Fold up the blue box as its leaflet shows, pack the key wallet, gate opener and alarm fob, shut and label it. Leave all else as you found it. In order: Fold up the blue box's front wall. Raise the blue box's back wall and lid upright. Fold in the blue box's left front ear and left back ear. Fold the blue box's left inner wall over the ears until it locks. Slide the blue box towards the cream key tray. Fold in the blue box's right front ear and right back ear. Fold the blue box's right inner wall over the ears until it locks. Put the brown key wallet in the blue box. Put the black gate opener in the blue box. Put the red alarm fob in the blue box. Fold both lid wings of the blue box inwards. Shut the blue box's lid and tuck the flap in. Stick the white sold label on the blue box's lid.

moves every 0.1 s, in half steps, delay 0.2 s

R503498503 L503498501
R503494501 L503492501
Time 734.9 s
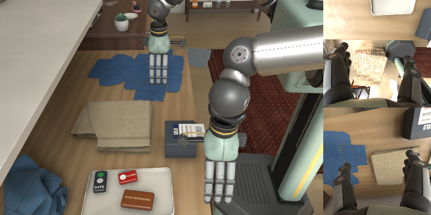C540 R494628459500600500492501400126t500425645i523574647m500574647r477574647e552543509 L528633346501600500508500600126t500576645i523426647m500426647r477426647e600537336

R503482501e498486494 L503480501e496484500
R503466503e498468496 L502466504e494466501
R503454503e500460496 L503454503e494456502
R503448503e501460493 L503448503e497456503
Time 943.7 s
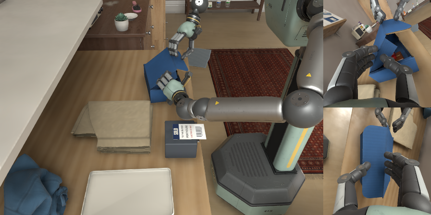C540 R516638508461580453420446475035t500474644i523526647m500526646r477526647e560588617 L503647471475510596576564513012t500516644i523491643m500486645r477483645e591603375

Rt500495501 L479500487484516513500t500503501i500493502m500496501r500496501
R502502504 L471504508479520518500t500506501i500492502m500494501r500494501
L469506513476520519500t500503501i500496501m500498500r500498501
Rt500499500 L470506515476520519500t500506500i500494500m500495500r500495500
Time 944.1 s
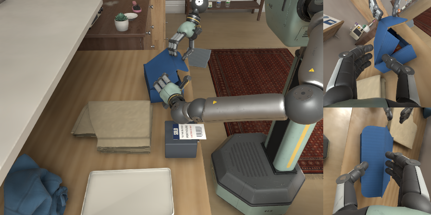C540 R516638508461580454420446475042t500469645i523528647m500528646r477527647e560588617 L499647466483518597570571499024t500521645i523481646m500480647r477477646e585597376

L471506514477520518500t500502500i500498500m500498500r500499500
L471506513476522519500t500504500i500495500m500496500r500496500
Rt500501500 L471506513476522519500t500501500i500498500m500498500r500498500
L471506514476520519500t500505500i500495500m500495500r500495500
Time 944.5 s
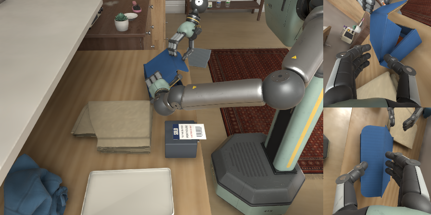C540 R516638508461580454420446475042t500468645i523528647m500528646r477527647e560588617 L493649468493531595559578479031t500525645i523477646m500477647r477474647e575592381

L472506516476520519500t500502500i500499500m500499500r500498500
Rt500502499 L472506516476520519500t500505500i500496500m500496500r500496500
L471508514476520519500t500502500i500499500m500499500r500499500
Rt500502499 L473508514476520519500t500505500i500495500m500495500r500495500
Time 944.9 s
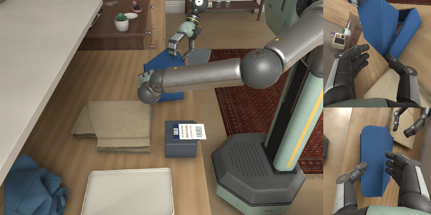C540 R516638508461580454419446475041t500469645i523528647m500528646r477527647e560588617 L485651470503549587539579454038t500529645i523473647m500473647r477470647e559580394

L476506515477518518500t500507500i500493500m500493500r500493500
Rt500501500 L487504510486512513500t500510500i500490500m500490500r500490500
Rt500501500 Lt500511500i500489500m500489500r500489500
L507502501t500512500i500488500m500488500r500488500
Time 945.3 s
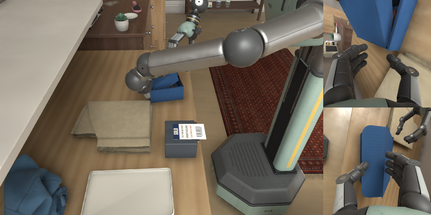C540 R516638508461580454419446475040t500470644i523528647m500528646r477527647e560588617 L478652472507562578522575438051t500535645i523466647m500466647r477464647e551573405

Lt500512500i500489500m500489500r500489500
Lr500494500
hold
R500502504t500500501 Lr500501500
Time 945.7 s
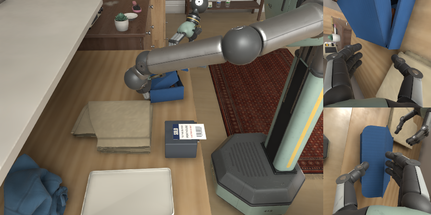C540 R516638508461580454420446475039t500471644i523528647m500528646r477527647e560588617 L479652472507562578522575438074t500546645i523455647m500455647r477452647e552572405

hold
R500502504
hold
hold
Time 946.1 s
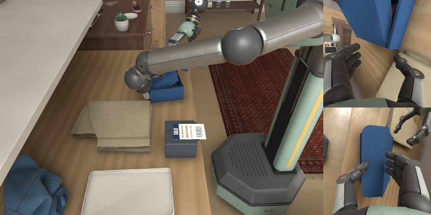C540 R516638508461580454419446475039t500471645i523528647m500528646r477527647e560588617 L479652472507562578522575438079t500550645i523453647m500453647r477452647e552573405

hold
L501500528490506507500
Rt500499500 L496500552480512515500
L494498563476514519500e471474569
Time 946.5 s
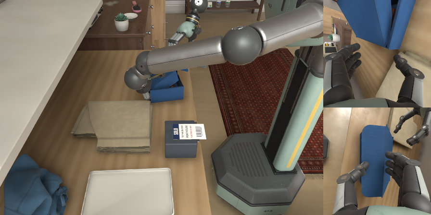C540 R516638508461580454419446475039t500471645i523528647m500528646r477527647e560588617 L478652472507563577522575437079t500550645i523453647m500453647r477452647e552573405

L496500562474516520500
R503500503 L495500559476516519500
L495502559477514518500
L496500562478512516500
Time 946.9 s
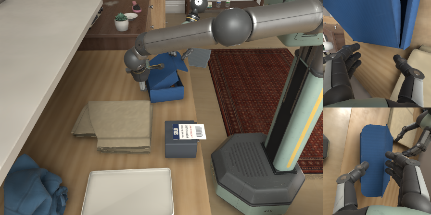C540 R516638509461580454419446475039t500471645i523528647m500528646r477527647e560588617 L476652487505578562501562422079t500550645i523452647m500453647r477452647e546563418

L498504566481510512500
L502508566491504508500
L512512564497502503500
Rt500499499 L528520540
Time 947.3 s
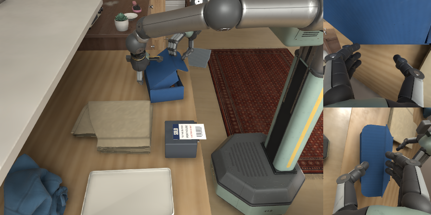C540 R516637509461580454420446475040t500471645i523528647m500528646r477527647e560588617 L474653500501586552489551415079t500550645i523452647m500452647r477452647e543560432

L540524522
L531516506
hold
L510504502
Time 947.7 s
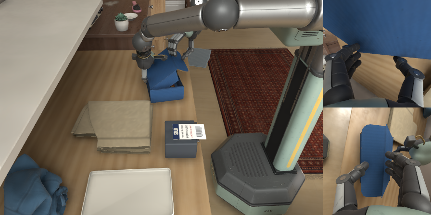C540 R516638508461580454419446475040t500470644i523528647m500528646r477527647e560588617 L479656506501586551489551415079t500550645i523452647m500452647r477452647e543562432

hold
Rt500500501
R501502502500498500500
R496508500500494500500t500501501
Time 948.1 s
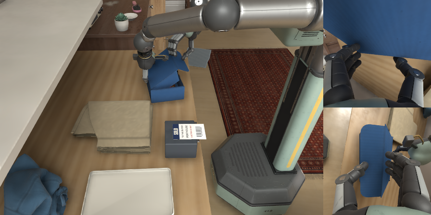C540 R516638508461580454419446475041t500470644i523528647m500528646r477527647e560588617 L480657506501586551489551415079t500550645i523452647m500452647r477452647e543562432

R488512498500490500500
R487516499499490498500 Lt500500499
R484518498499492498500t500502500
R484520498
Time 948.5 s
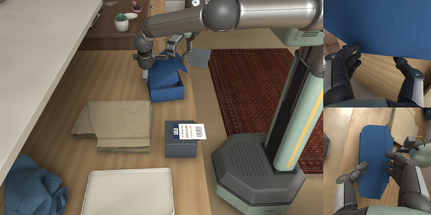C540 R513640508465580452421447470041t500469645i523528647m500528646r477527647e560589617 L480657506501586551489551415080t500550645i523452647m500452647r477452647e543562432

R482520499t500503500
R482518499500498500500
R484514498501498497500t500504499
R486512497503498497500
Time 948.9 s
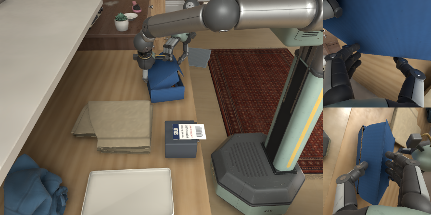C540 R510643507467581451421448468041t500469645i523528647m500528646r477527647e560591616 L480657506501586552489551415080t500550644i523452647m500452647r477452647e543562432

R487510499505498496500t500504499 Lt500500501
R484510498504498494500
R487510499504498494500
R494508501504498498500
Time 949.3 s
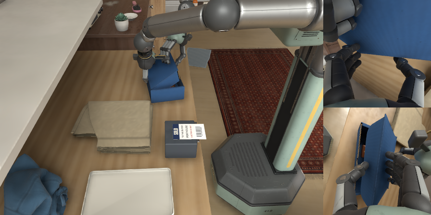C540 R507646506472584453419453465040t500470645i523528647m500528646r477527647e557590612 L479657506501586551488551415080t500550645i523452647m500452647r477452647e543562432

R500506500
R501506502502500504500t500504500 Lt500498500
hold
R498502501
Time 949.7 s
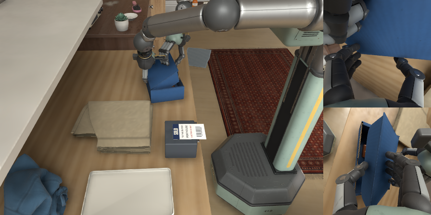C540 R507646506474585454419455463041t500470645i523528647m500528646r477527647e556590610 L479657506500586551488551415081t500551645i523452647m500452647r477452647e543562432

Rt500505500 Lt500498500
R498502501
R501508502502496504500 Lt500498500
R503512501504494505500
R504514500504494505500
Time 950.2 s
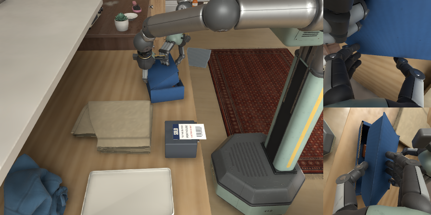C540 R507647506474585455419455462041t500469645i523528647m500528646r477527647e556590610 L479657506500586551488551415080t500550645i523452647m500452647r477452647e543562432

R505516502506494504500 Lt500497501
R505516502506494504500t500505499
R505516502507496506500
R507516501507496506500 Lt500497500
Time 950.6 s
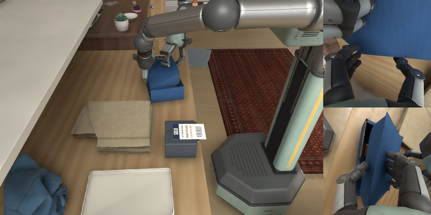C540 R508650506474587457422455456040t500470645i523528647m500528646r477528647e555591609 L479657506500586551488551415080t500550645i523452647m500452647r477452647e543562432

R509516501506496504500e480498467
R511516500508498503500i500499500
R511514500508498503500
hold
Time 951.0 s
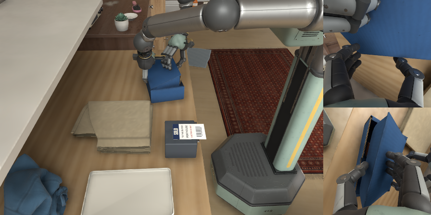C540 R509652506472588461425455452041t500470645i523529647m500528646r477528647e554590608 L479657506501586551488551415079t500550645i523452647m500452647r477452647e543562432

Ri500498500m500499501
Ri500497499r500499499
Rt500506498m500498500
R503506501500498500500t500504498i500499499m500499500r500501499 L506496499t500497500i500502500m500501500r500501500
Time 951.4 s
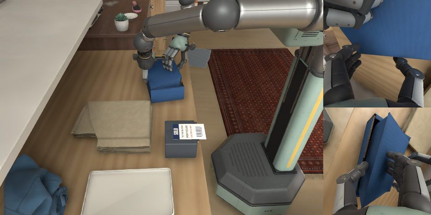C540 R510653506471588463426455451042t500470645i523530647m500529647r477529647e554590607 L479657506501586551488551415079t500549645i523452647m500452647r477452647e543562432

R509508505503496501500m500500499 L500472478t500494500i500506500m500505500r500505500
R515512509503494501500t500503499m500501500r500502500 L496450456502498499500t500491500i500509500m500508500r500508500e506480473
R515512511504492500500t500501499i500500501m500501500r500502500 L508450438506492499500t500489500i500511500m500511500r500511500e515482437
R516514513505492502500i500499500r500502500 L528466427511484500500i500511500m500512500r500511500e527496406
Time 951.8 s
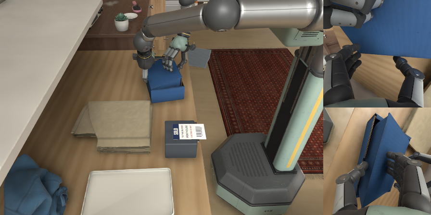C540 R510654506471588463426455450043t500470645i523530646m500530647r477530646e554590607 L479654504501586551488551415077t500548645i523454647m500454647r477453647e543560430

R515516509506492504500t500498500 L545484422516480502500t500492500i500512500m500512500r500512500
R514520507509492505500t500496501r500500501 L558492417520476502500t500491500i500512500m500512500r500512500
R511520506510492504500 L564494416520474502500t500489500i500512500m500512500r500512500
R509522505510492504500 L564494416520474502500t500488500i500505500m500506500r500506500
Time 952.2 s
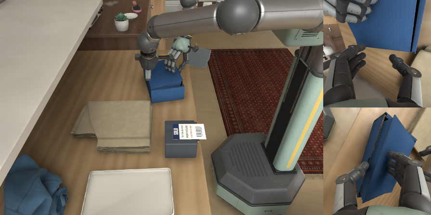C540 R513657508472589464431455444045t500470644i523532647m500532647r477532646e555591608 L485646486493580559498559419051t500537645i523468647m500468647r477467647e555557400

R507520506509494505500m500498499 L563496419520476502500t500495500i500504500m500505500r500505500e591530396
R505518507506498504500 L565496418521476504500t500494500i500502500
R504516505r500499499 L564494416523476503500t500497499i500503499m500503499r500503499
R503512503502500499500r500498499 L562498417522476501500t500491498i500505499m500505499r500506499
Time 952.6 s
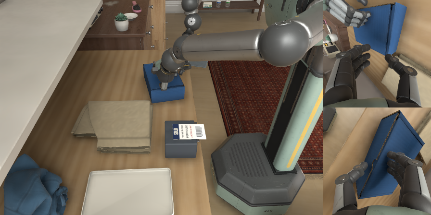C540 R514661509470590469435457437047t500467645i523532646m500532647r477533647e554592607 L497645470480571567510570429033t500527645i523476647m500476647r477476647e570561381

Ri500501500 L561500418520474502500t500498500i500501500m500501500r500501500
R502500504 L562502417520474502500m500499500
R503472503m500500501r500497500 L562504417520476502500
R503440501500500500500e469454472 L564506416521474504500i500499500
